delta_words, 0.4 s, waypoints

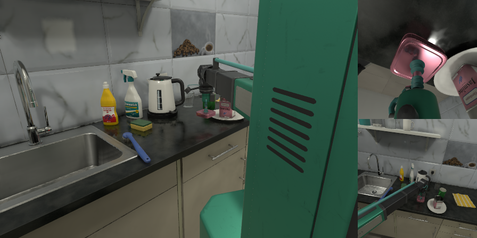R 123 331 1046, 0 100 0, 6 0 100, 0. Camera 405, -1 33 94, 100 3 0

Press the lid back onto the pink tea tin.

R right 46 up 73 away 41 ccw 5
